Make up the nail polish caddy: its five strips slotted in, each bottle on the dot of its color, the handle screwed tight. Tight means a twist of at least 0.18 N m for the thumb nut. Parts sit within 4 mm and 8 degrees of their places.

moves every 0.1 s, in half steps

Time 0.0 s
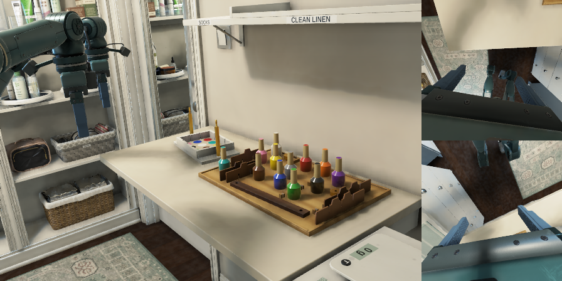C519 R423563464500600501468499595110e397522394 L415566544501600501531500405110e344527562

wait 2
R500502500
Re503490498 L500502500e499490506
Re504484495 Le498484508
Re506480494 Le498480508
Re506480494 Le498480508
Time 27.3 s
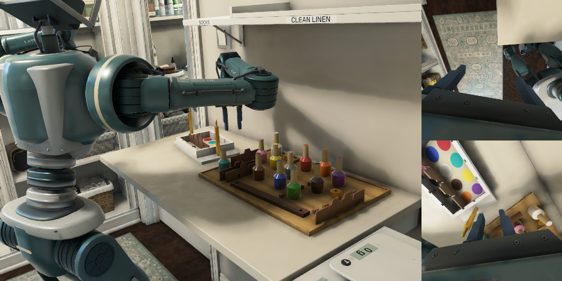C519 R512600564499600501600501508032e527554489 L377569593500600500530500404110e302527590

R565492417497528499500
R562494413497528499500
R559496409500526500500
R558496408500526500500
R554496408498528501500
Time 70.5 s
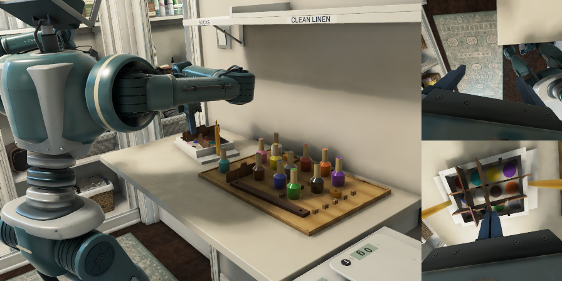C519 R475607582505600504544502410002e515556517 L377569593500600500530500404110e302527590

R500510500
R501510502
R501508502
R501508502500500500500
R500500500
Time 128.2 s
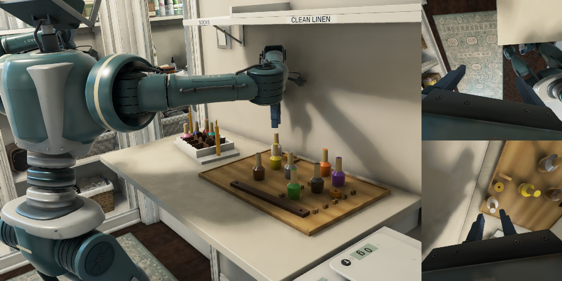C519 R544596555500600500467500406034e528549482 L377569593500600500530500404110e302527590

hold
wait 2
R499514498
R499530498
R499542498
R500544500
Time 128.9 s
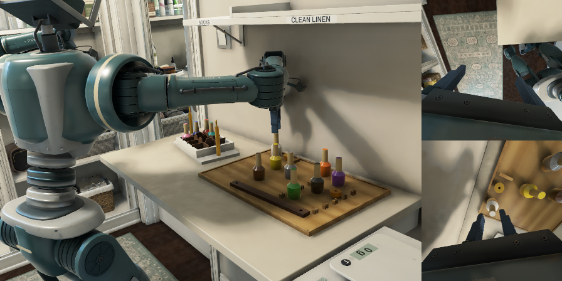C519 R544602555500600500467500406034e528551481 L377569593500600500530500404110e302527590

R500540500
R500532500
R500518500
hold
hold
R500500500500500500466
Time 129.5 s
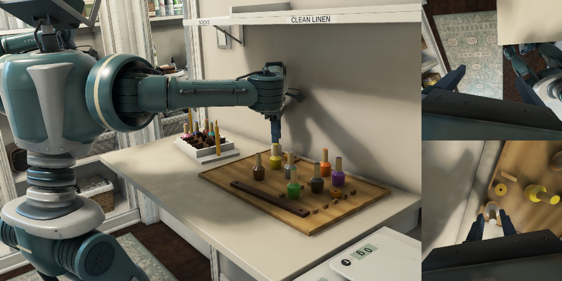C519 R544609555500600500467500406034e528553481 L377569593500600500530500404110e302527590

hold
hold
hold
hold
hold
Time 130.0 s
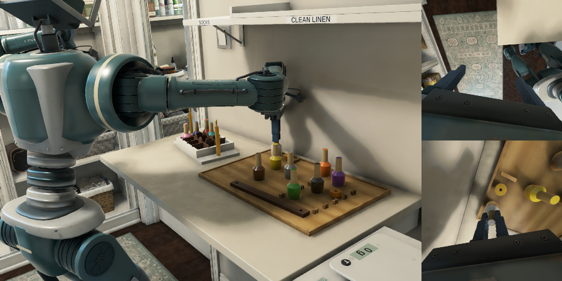C519 R544609555500600500467500406015e528553481 L377569593500600500530500404110e302527590

R500496500
R500484500
R496470501
R478466503500496500500
R457466507500492500500
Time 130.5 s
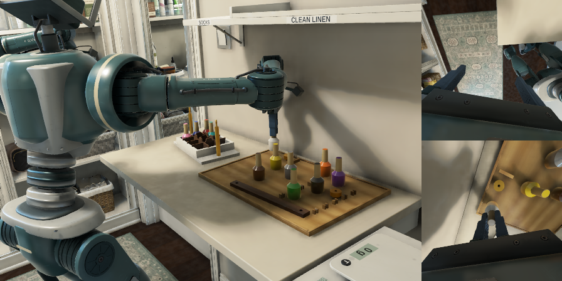C519 R541603555500600500469500405015e528552481 L377569593500600500530500404110e302527590

R432470514500488500500
R414470522500484500500
R405474531500480500500
R402476537501480502500
R403480542499480503500e490490550
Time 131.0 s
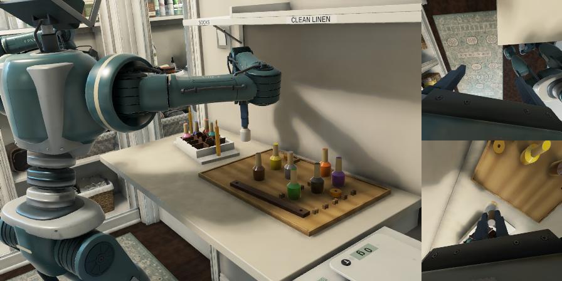C519 R517596563500600501484501401015e527550487 L377569593500600500530500404110e302527590

R406482547501478502500e487486559
R410484553500478500500
R414486558500480500500
R417488566501480502500
R422494570501480502500
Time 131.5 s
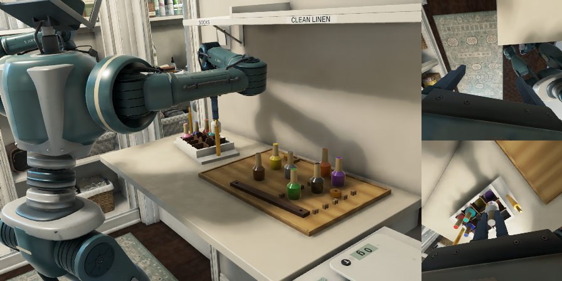C519 R494592579499600500504500400015e522548506 L377569593500600501530500404110e302528590

R430498571501480502500
R439502568502482499500
R457508551502488499500
R475512531502494499500
R489510512
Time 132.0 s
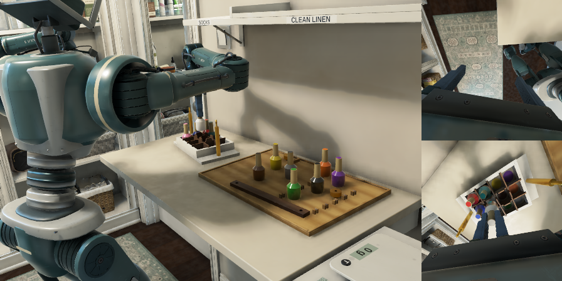C519 R482594592500600501515501401015e512548522 L377569593500600500530500404110e302528590

R497504502501498502500
hold
R502500499500500500500
hold
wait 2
R500514500502500499500
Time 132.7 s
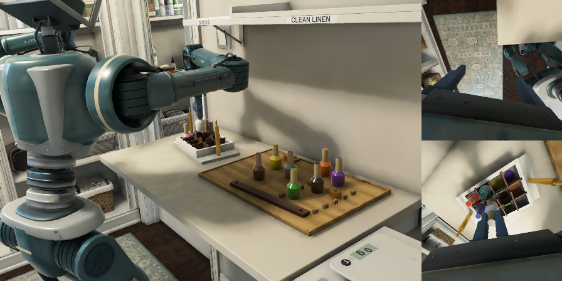C519 R482594592499600501516501401015e512548522 L377569593500600500530500404110e302528590

R502528499
R502538499501500497500
R500540500
R498540501
R500534500
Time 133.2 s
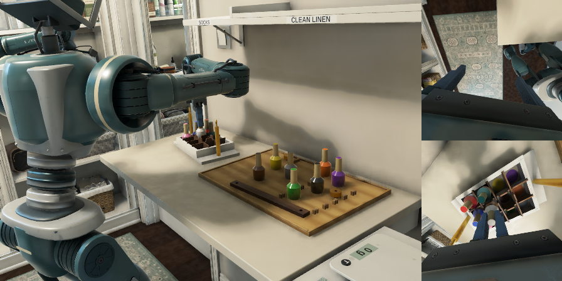C519 R482604592501600502516502401015e512552522 L377569593500600500530500404110e302528590

R500526500
R500520500
R500512500
hold
hold
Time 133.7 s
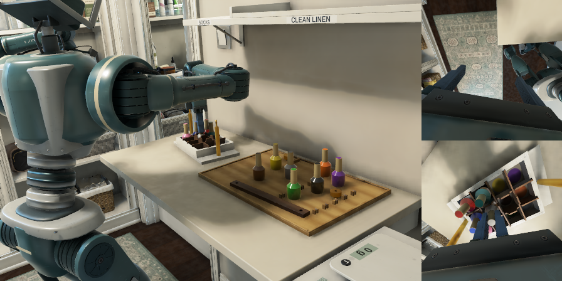C519 R482608592501600502516502401015e512554522 L377569593500600500530500404110e302528590

R500500500500500500515
hold
hold
hold
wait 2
R500490500
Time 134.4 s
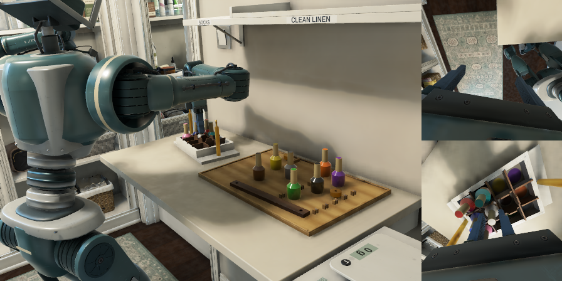C519 R482608592501600502516502401030e512554522 L377569593500600500530500404110e302528590

R500472500
R504454495
R509444489
R523442470500500500504
R539444447
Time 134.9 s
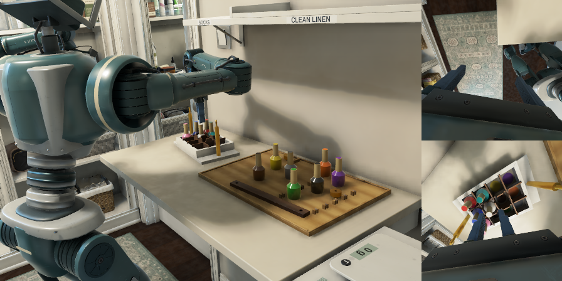C519 R484596589501600502516502401033e514549519 L377569593500600500530500404110e302528590

R554452427
R562460417498500501500
R563466414
R564472413
R566478412498500501500
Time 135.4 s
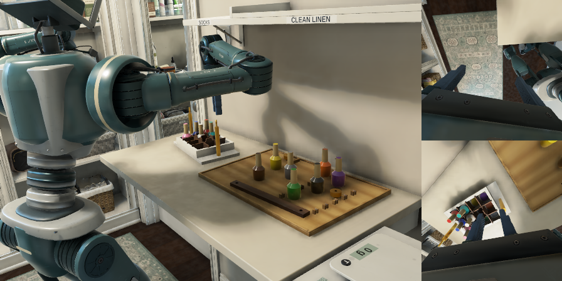C519 R500586567501600502516502401034e525546497 L377569593500600500530500404110e302528590

R567484409
R567486409
R567488409
R566492412e502494402
R568494411498500501500
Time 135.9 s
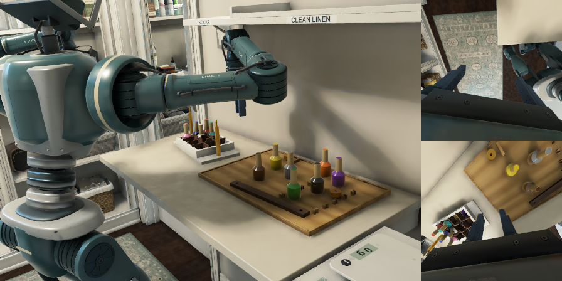C519 R518582543501600502516502401034e528545469 L377569593500600500530500404110e302527590

R568498411
R567500409
R567502409
R568506411497500499500
R568510411
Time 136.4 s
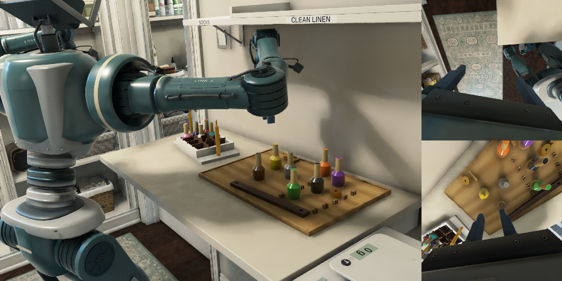C519 R536582519500600501516501401034e523546446 L377569593500600500530500404110e302527590

R566514412
R566518412
R566524412498500501500
R562534417
R556544426
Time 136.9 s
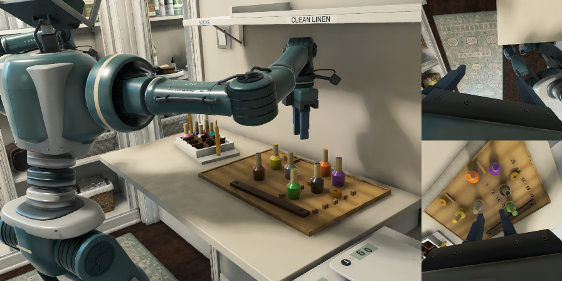C519 R554588495500600500516500401034e516545431 L377569593500600500530500404110e302527590

R541544443
R524540467
R510528486
hold
hold
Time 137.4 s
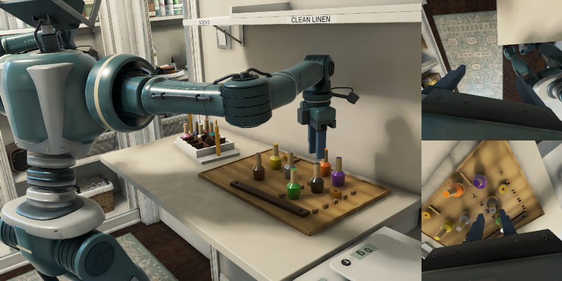C519 R560597487500600500516500401034e513545427 L377569593500600500530500404110e302527590

hold
hold
hold
R502514499
R503530498
R502542496
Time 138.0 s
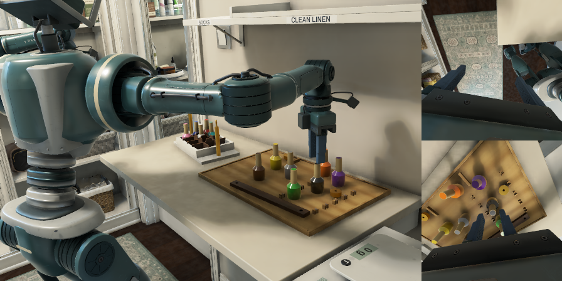C519 R560601486500600500516500401034e513545427 L377569593500600500530500404110e302527590

R501544497
R500538500
R500530500
R500518500
hold
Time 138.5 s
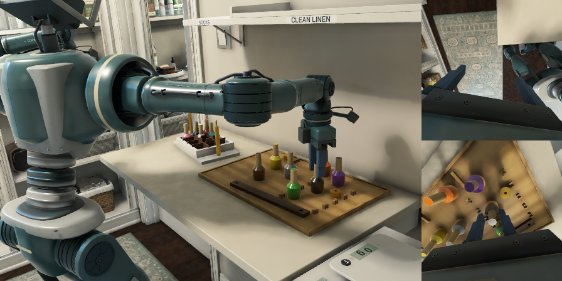C519 R560609486500600500516500401034e513545427 L377569593500600500530500404110e302527590

hold
R498498501500500500466
Re501506497
R500500500
hold
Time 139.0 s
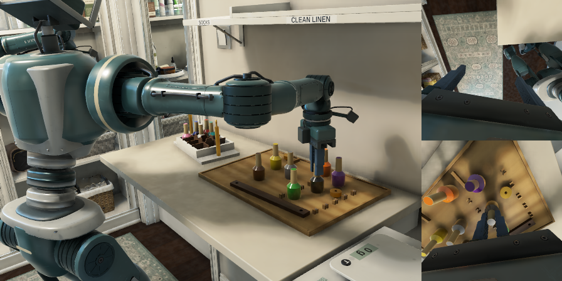C519 R560609486500600500516500401016e513546427 L377569593500600500530500404110e302527590

hold
hold
R500498500
R500482500
R497464502
R482452510
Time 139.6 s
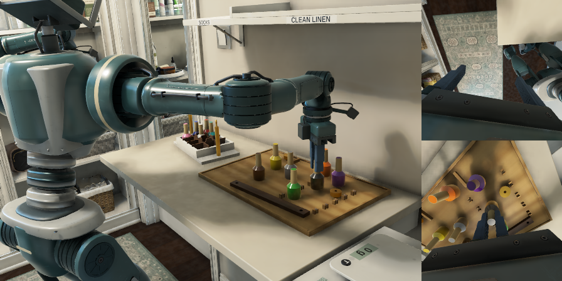C519 R560605486500600500516500401015e513545427 L377569593500600500530500404110e302527590

R465446519
R445446533
R427450542
R417458549
R416464554
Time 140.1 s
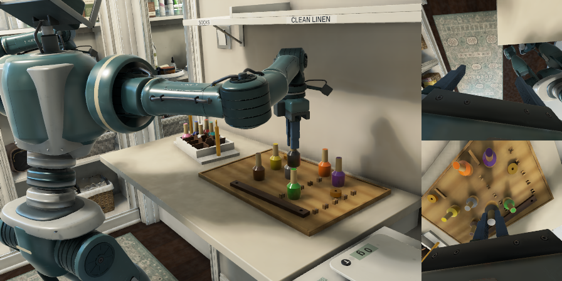C519 R544592495501600500516500401015e513545427 L377569593500600500530500404110e302527590

R417470559501500502500
R416472562
R417476563
R419480567
R422484570e534496571 Le500498500
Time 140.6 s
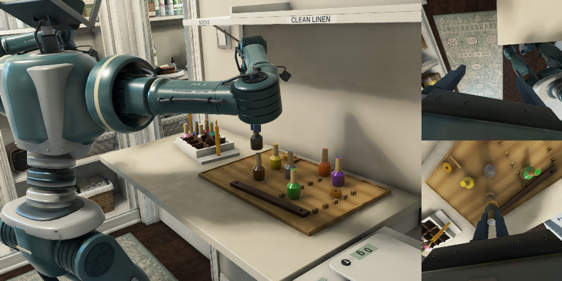C519 R522585512500600500516500401015e520546438 L377569593500600500530500404110e302527590

R424484573
R428486575
R429490577
R431492580
R433494584502500499500
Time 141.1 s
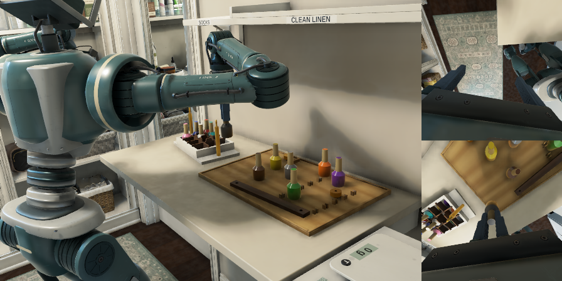C519 R502581532499600500516500401015e528545464 L377569593500600500530500404110e302527590

R437496586e503490609
R438500587e495488607
R442502590e487490605
R445504593
R449508592
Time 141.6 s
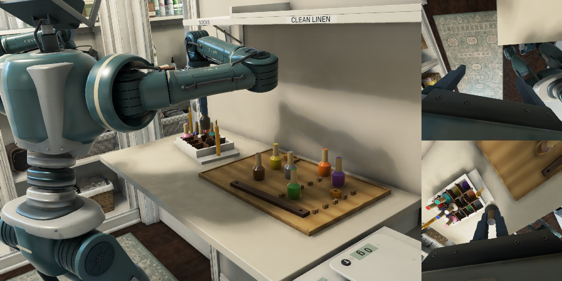C519 R486581556500600500516500401015e526542494 L377569593500600501530501404110e302527590

R452514593503500501500
R457520594
R462524593
R466534586
R472540572
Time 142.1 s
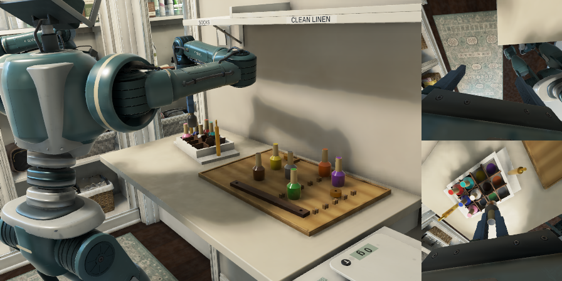C519 R475587581499600500516500401015e515544517 L377569593500600500530500404110e302527590

R484540547
R494532523
R500520507
hold
hold
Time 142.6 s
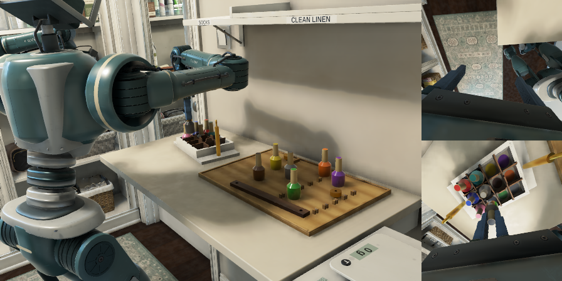C519 R472594588499600501516501401015e511547523 L377569593500600500530500404110e302527590

hold
hold
R502514499503500501500
R502528496504500502500
R502538496
R500540500501500502500
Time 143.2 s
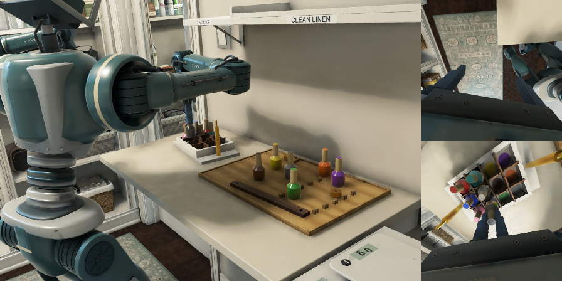C519 R473599587498600503516503401015e512550521 L377569593500600500530500404110e302527590

R498538501
R500534500
R500528500
R500520500
R500510500
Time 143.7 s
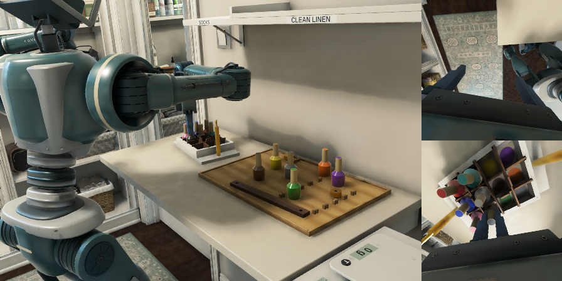C519 R472607587498600503516503401015e512554521 L377569593500600500530500404110e302527590

hold
R500500500
hold
hold
R500500500500500500515
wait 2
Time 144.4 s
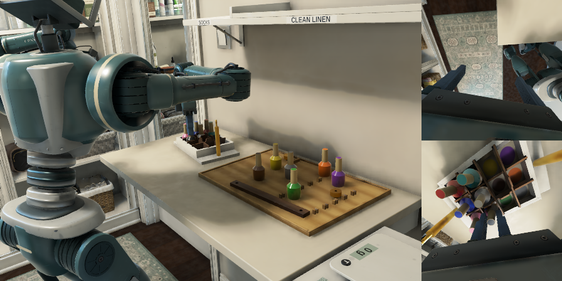C519 R473608587498600503516503401025e512554521 L377569593500600500530500404110e302527590

hold
R500490500
R500472500
R500454500
R499444498
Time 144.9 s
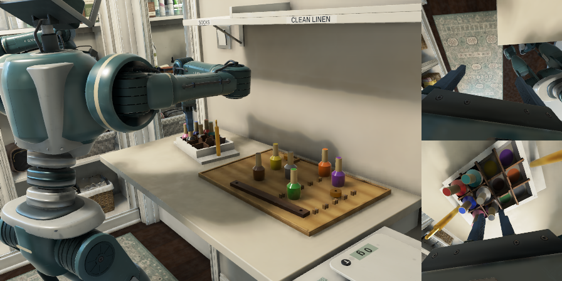C519 R473602587498600503516503401030e512552521 L377569593500600500530500404110e302527590

R510446486500500500504
R524452467
R541460443
R554468423497500499500
R562476413
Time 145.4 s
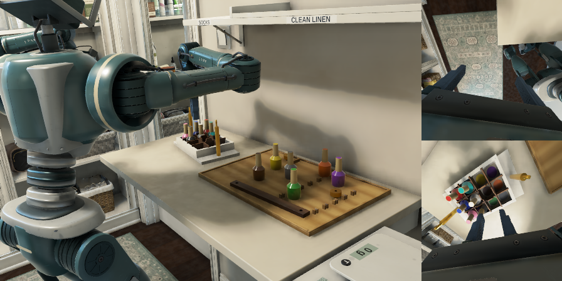C519 R480590576498600503516503401034e520547510 L377569593500600500530500404110e302527590

R564482409
R564486409
R565490407497500499500
R565496407
R564498409
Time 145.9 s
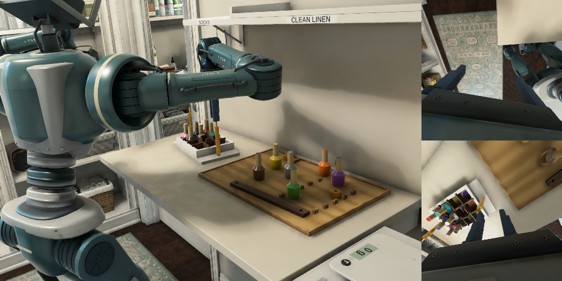C519 R496587554499600502516502401034e528546482 L377569593500600500530500404110e302527590

R564502409497500499500
R565506407
R565510407
R564514409
R562520413497500499500
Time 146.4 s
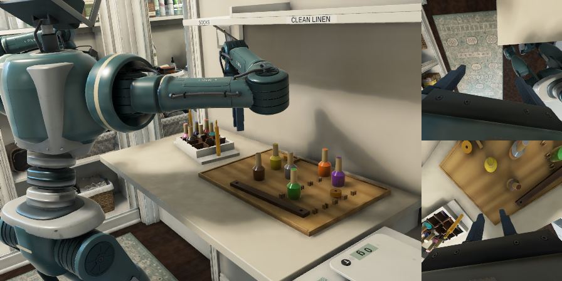C519 R515589527499600501516502401034e525547452 L377569593500600500530500404110e302527590

R558528418
R546532435
R528532459
R514524481
hold
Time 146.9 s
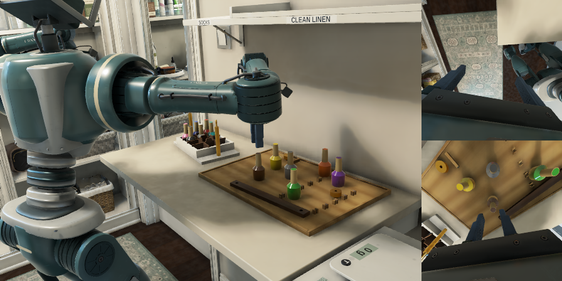C519 R525596512500600500516500401034e519546437 L377569593500600500530500404110e302527590

hold
hold
hold
hold
R500514500
R499530498
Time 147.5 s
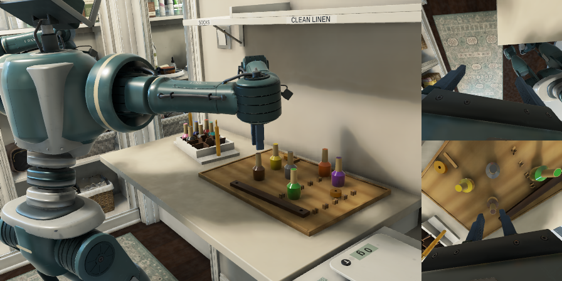C519 R525599512500600500516500401034e519546437 L377569593500600500530500404110e302527590

R501540497
R501542497
R500538500
R500530500
R500518500
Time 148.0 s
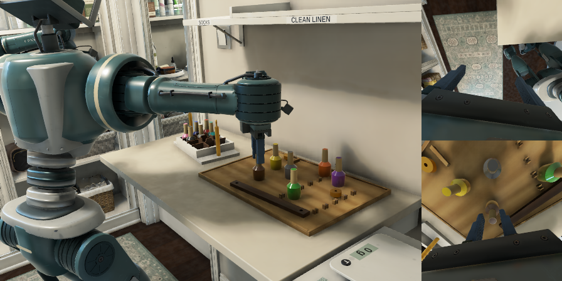C519 R525608512500600500516500401034e519547436 L377569593500600500530500404110e302527590

R500506500
R500500500499500498500
R500498500499500498466
hold
R500500500
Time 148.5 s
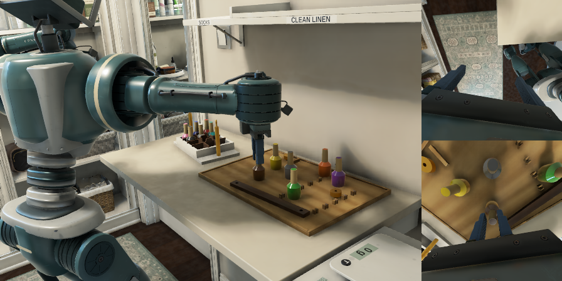C519 R525608512500600500516500401020e519547437 L377569593500600500530500404110e302527590

hold
hold
hold
R500498500
R500484500
R501470504
